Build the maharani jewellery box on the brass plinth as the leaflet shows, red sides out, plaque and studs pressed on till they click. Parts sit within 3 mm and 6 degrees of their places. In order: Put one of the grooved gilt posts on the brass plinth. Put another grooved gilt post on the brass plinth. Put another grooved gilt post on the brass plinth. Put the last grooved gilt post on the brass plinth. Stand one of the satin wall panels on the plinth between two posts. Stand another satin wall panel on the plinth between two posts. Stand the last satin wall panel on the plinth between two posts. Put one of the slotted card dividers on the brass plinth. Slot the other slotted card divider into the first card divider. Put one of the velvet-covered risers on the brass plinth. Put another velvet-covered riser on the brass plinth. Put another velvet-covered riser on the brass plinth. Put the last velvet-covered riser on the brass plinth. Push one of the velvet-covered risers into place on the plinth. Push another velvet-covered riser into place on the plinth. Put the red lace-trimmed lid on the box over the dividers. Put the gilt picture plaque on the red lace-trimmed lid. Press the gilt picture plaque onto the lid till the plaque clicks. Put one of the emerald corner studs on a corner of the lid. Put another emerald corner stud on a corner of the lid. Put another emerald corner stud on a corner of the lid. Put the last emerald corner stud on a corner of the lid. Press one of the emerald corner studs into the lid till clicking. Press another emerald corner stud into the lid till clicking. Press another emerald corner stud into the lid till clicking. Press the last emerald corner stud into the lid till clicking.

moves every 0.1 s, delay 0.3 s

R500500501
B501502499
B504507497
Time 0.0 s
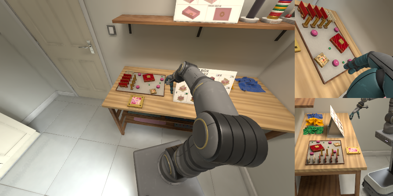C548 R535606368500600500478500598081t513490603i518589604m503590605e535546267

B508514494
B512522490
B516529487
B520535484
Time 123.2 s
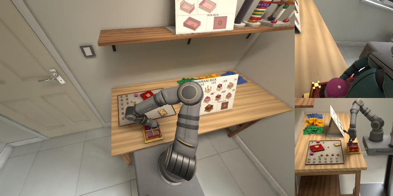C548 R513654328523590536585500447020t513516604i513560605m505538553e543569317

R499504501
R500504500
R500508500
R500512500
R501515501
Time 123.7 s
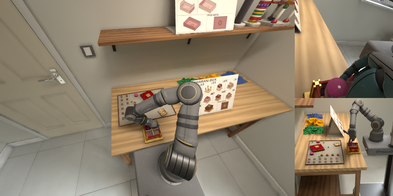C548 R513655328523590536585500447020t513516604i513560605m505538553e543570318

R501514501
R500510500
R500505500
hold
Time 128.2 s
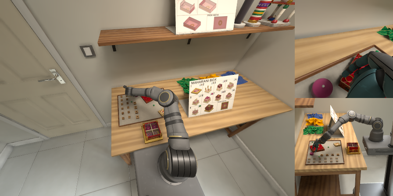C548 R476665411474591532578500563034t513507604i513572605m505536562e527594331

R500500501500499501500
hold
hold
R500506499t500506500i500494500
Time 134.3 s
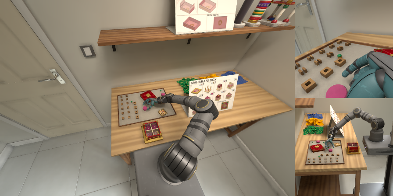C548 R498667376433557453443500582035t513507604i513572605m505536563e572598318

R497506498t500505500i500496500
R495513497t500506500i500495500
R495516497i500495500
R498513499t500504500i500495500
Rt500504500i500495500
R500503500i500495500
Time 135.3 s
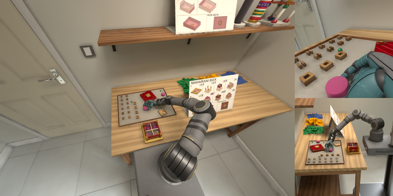C548 R496673375433557453443500582023t513514605i513563605m505536563e571602319

R500492500t500508498i501492498m500500497
R500489500500500499500t500508499
R500484500502500497500t501509499i501491499m500500497
R501480500505499493500m500500497
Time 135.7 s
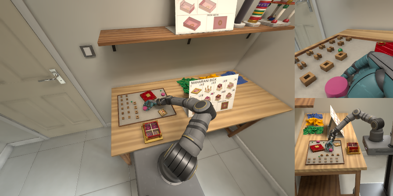C548 R496672375433557453443500582021t513515605i513562606m506536562e571602319

R502482500510498486500
R502487500514498480500m500500497
R502492500518497475500
R503495500520497473500
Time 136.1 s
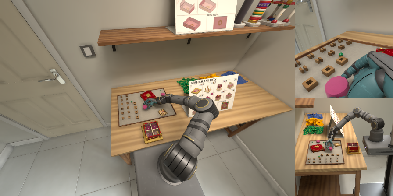C548 R497666375436563455443500582020t513516604i513561606m506536558e571593317

R503496499521497473500m500500498
R503498499522497473500
R502499499522497473500
R502499499522497472500m500501498
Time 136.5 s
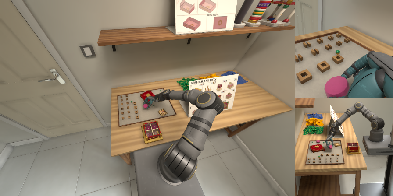C548 R499664376462588471440500580020t513516604i513561606m506536556e563576314

R502499499522497473500
R502499498522497473500
R502500498522497474500
R502499499522497475500
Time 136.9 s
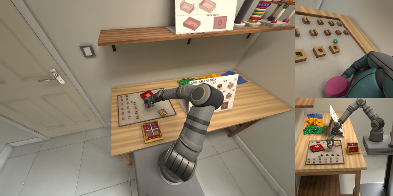C548 R500665376491599493437500578020t513516604i513561606m506537554e552566310

R503501500522497476500
R504503500521498477500
R505510500516499481500
R504515499510499487500
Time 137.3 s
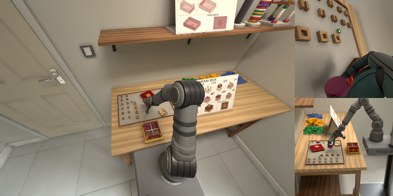C548 R502664376527593524434500575021t513516604i513561606m506537553e524556303

R503513500505500493500
R501507500
hold
hold
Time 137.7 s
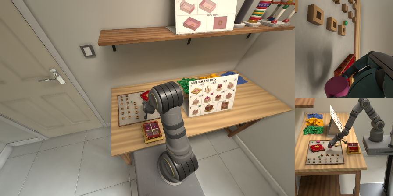C548 R504667377545579541432500573021t513516604i513561606m506537553e514560305

hold
R500503500501500499500
R500506500
R500507500
R500506500
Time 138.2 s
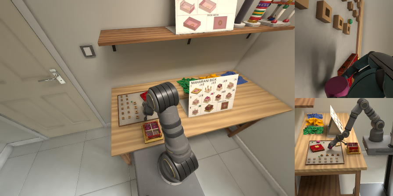C548 R504668377546578542432500574021t513516604i513561606m506537553e513560305

hold
hold
hold
Rt501504499i500496499
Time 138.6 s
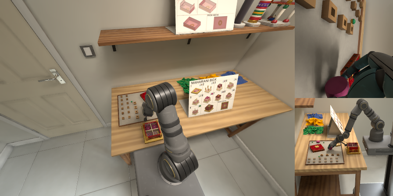C548 R504671377547577543432500574021t513516604i513561606m506537553e512562307

Rt501500500i500499500
Rt500499500i500501500
R501500501t500498500i500502500
Rt500498500i500502500
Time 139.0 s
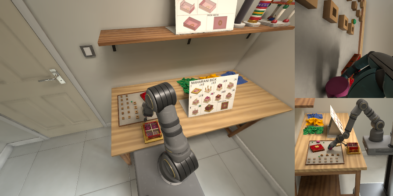C548 R504671377547577543432500574021t512516604i513561606m506537553e512562307

Rt500497500i500503500
Rt500492500i500508500m500499504
Ri500509500m500499506
Rt500495500i500506500m500499507
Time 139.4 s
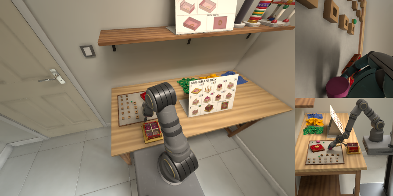C548 R504671377547577543432500574024t512514604i513564606m506537553e512562307

Rm500500505
R501499500498500502500m500500504
R501497501494500506500
R502496502489500512500
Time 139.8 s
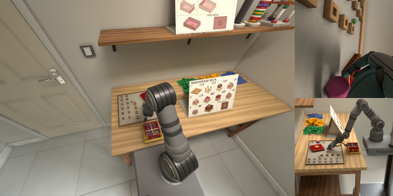C548 R504671377547577543432500574035t512507604i512572606m506536559e512562307

R502494502485500517500
R503494502482500520500
R504495502480499520500
R505496503480499520500
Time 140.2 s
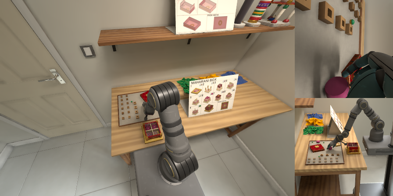C548 R504670377539585536432500574035t512506604i512572606m506536562e519560307

R505496504480500521500
R505496505481500521500
R505496505481500522500
R504497505481499522500e559542507
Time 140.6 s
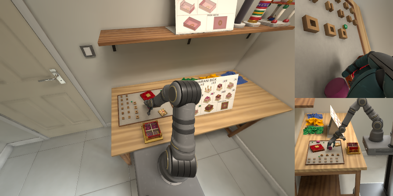C548 R504669376519597516432501573035t512506604i512572606m506536562e535560309

R504498505481499522500
R503500504481499522500
R504501504480500521500
R504501503480500521500
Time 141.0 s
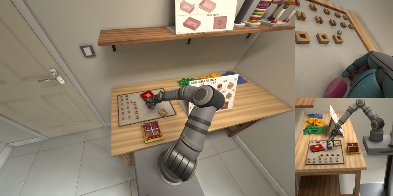C548 R505668377489599489431501573035t512506604i512572606m506536562e564576313

R503502503480499521500
R503502503480499521500
R503503503480499520500
R503503503480499520500
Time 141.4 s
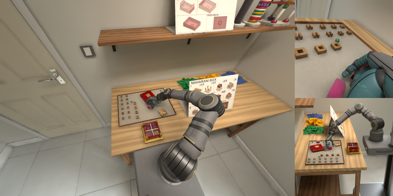C548 R505668378467589468431500572035t512506604i512572606m506536562e571588315

R503503502481499519500
R502503502483500518500
R502502501486500514500
R501501501490500510500
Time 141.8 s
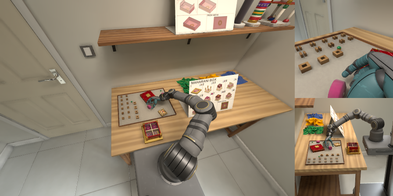C548 R506668378444563446430500571035t512506604i512572606m506536562e571607320

hold
R500500500
hold
hold
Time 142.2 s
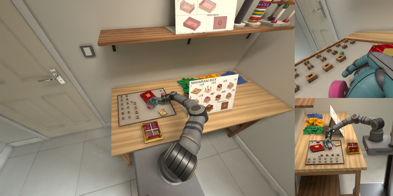C548 R506668378436543437430500571035t512506604i512572606m506536562e568615322

R500504502500497500500t500505500i500498499
R500508503500496499500
R499509502500496499500t500505500i500496500
R500506501t500504500i500494500
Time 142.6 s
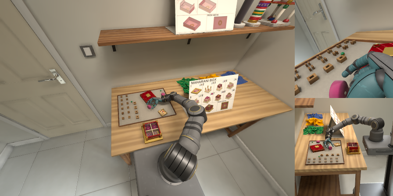C548 R507669379436542436429500571034t512507604i513572606m506536562e568616322

R500503500t500504500
Rt500504500i500495500
Rt500504500i500495500
R500498500t500504500i500495500
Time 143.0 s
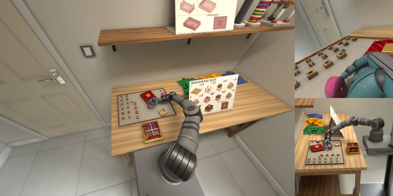C548 R507671379438543434427500568027t512512604i513566605m506536562e565618324

R500491498500503498500t500504500i500495500
R500483494500508495500t500502500i500498500
R501478487500516489500t501506499i501494499m500500499
R501479480499523483500t501508498i501492498m500500497
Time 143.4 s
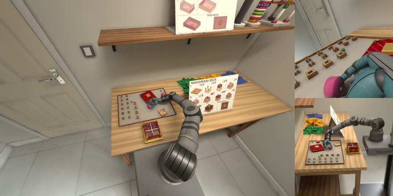C548 R506671379438543434427501569021t512516605i512562605m506536562e566617324

R501480474497528479500
R500481471495530478500t500509499i501491499m500500497
R499481470494530478500m500500497
R498482471492529479500
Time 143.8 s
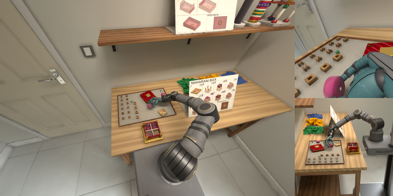C548 R506663374432555451449514585020t513516604i513561605m506536560e577596313

R498482472490528480500
R498482472490528481500i501491498m500500497
R499483472489527483500
R499485473489527484500
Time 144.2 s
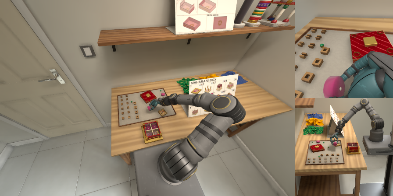C548 R506657364434569470490531595019t512517605i513561606m506536557e569568299

R499488474489526485500
R498489475490526486500t501509498m500501499
R498492475490526487500
R499495475490526487500
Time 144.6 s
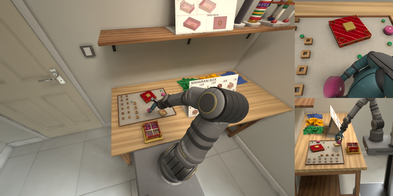C548 R506653355440578481525541588019t512516605i513560606m506536554e549552290

R500498475490526487500
R500498475490527486500
R499499475489528486500
R499499476489528485500
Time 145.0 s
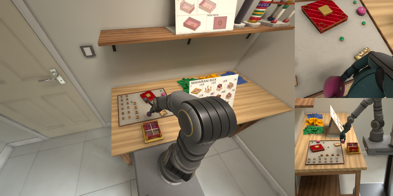C548 R505650344450586489562544565020t513516604i513560606m506537553e529546275

R499499477488528485500
R499500477487528485500
R498501476485529486500e515507539
R498502476484529486500
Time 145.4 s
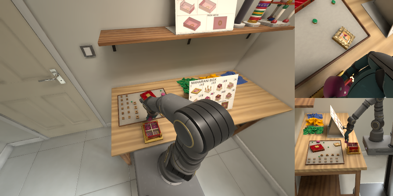C548 R505650336462592492584538538020t513516604i513560606m506537553e527546273

R499502477482530487500
R499502477480530487500
R500503478479530489500
R500504479479529491500
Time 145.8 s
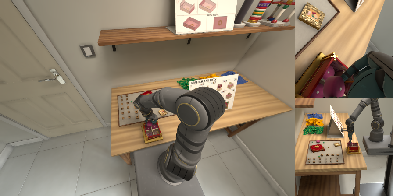C548 R505651326476596484597523492020t513516604i513560606m506537553e532549289

R501506483483524494500
R501508488487517496500
R501506493493510498500
hold
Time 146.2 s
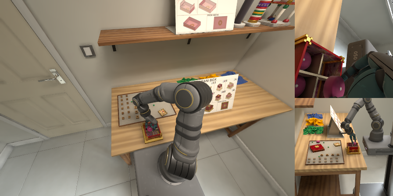C548 R505652317479592468589505455020t513516604i513560605m506537553e535556303

hold
R500500500
hold
hold
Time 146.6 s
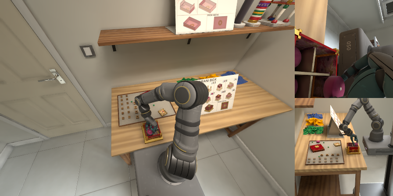C548 R505654315478591464585500447020t513516604i513560605m506537553e535558306

R500501500
R499502500
R499503500
R500504501
R501508501
R501512500
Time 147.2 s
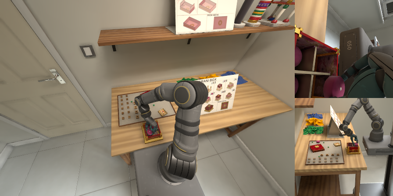C548 R505654315478591464585500447020t513516604i513560605m506537553e535558306

R500515500e502509512
R500514500
R500510501
R501505501
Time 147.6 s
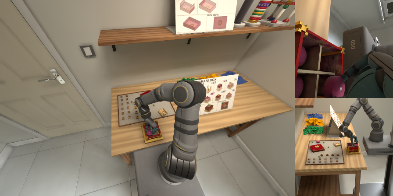C548 R505658315478591464585500447020t513516604i513560605m506537553e535560309

hold
hold
R500500500
hold
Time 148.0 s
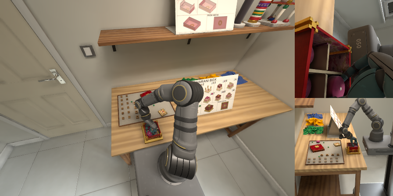C548 R505661315478591464585500447020t513516604i513560605m506537553e536562311

hold
Rt501507499i501493498m500500499
Rt500503500i500497500
Rt500499500i500501500m500500501
Rt500499500i500501500m500500501
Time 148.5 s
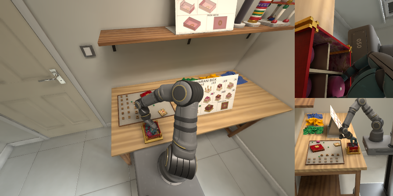C548 R504661315478591464585500447020t513516604i513560605m506537553e536562311

Rt500498500i500502500
Rt500497500i500502500
Rt500497500i500503500
Rt500497500i500503500
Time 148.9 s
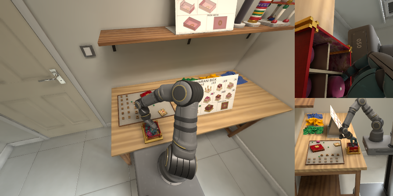C548 R504661315478591464585500447022t513515604i513562605m506537554e536562311

Rt500497500i500503500
Rt500497500i500503500
Rt500496500
R501494500i500503500
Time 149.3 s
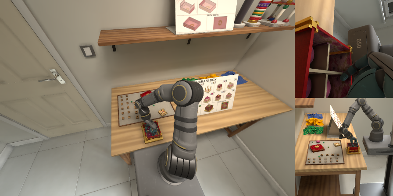C548 R504661315478591464585500447024t513514604i513564605m506537554e536562311

R501486500
R500476500t500497500
R500468500
R500468500t500501500m500500502
R500473500t500503500i500499500m500499505
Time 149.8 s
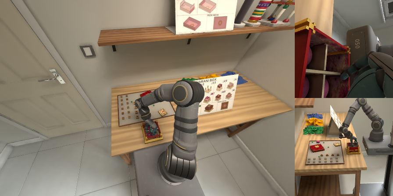C548 R505659315478591465585500447028t513511604i513566605m506537554e536561310

R501483500m500500505
Rm500500505
Rm500500504
hold
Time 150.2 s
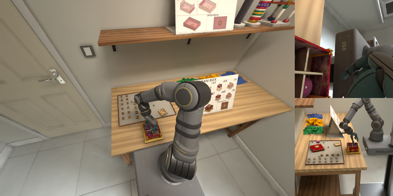C548 R505648315478591465585500447028t513511604i513566605m506537557e535554301

hold
B500497500
Rm500500501 B500487500
B500472500
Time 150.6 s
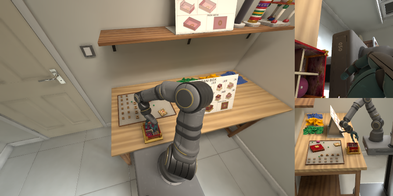C548 R505647315478591464585500447026t513513604i513566605m506537561e535554300

B500457499
B499447499
B499442499
B500443499
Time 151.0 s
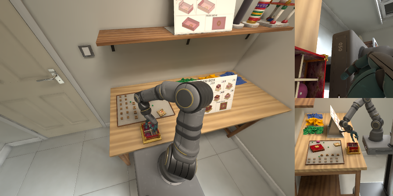C548 R505646315478591464585500447026t513513604i513566605m506537562e539554301

B500448500
B500458500
B500473500
B500489500
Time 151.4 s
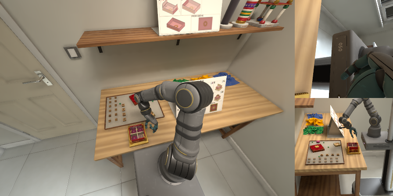C548 R504647315478591464585500447026t513513604i513566605m506537562e537554301

hold
hold
hold
hold
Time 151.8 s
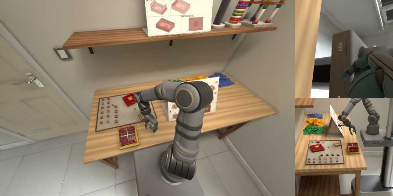C548 R504647315477591464585500447026t513513604i513566605m506537562e534554300

hold
hold
R500500510500494500500t500494500i500506500
R499500521500487500500
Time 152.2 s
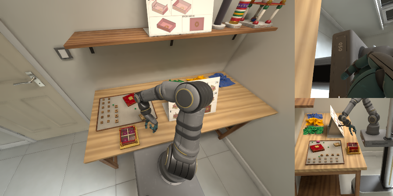C548 R505647315478591464585500447026t513513604i513566605m506537562e535554300

R497500537500478500500t500495500
R496500547500472500500
R495500555500467500500
R495500558500465500500e488524527
R495500560501463500500e488523523
